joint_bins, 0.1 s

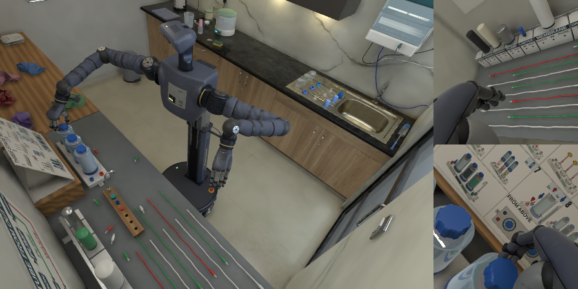R joints 64 82 -72 95 81 -45 8, 537 -474 1064, 0 1 -100, 99 12 0, 39, tips 13 19 124, 24 73 125, 6 74 125, -10 40 58, -21 40 53. L joints 106 107 -85 137 74 -83 49, 360 429 1211, 0 0 -100, -94 -34 0, 96, tips 15 12 123, 21 -106 124, 4 -106 125, -13 -107 122, -28 -104 102. Torso joints 828. Base. Camera 915 701 2079, -60 -31 -74, -56 82 11

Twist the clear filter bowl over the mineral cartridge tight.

127 126 129 136 100 114 177 66 128 128 128 128 128 128 128 128 128 128 128 128 128 128 128 128 128 128 128 128 128 128 255 128 128 128 128 128 128 128 128 128 128 128 128 128 128 128 128 128 128 128
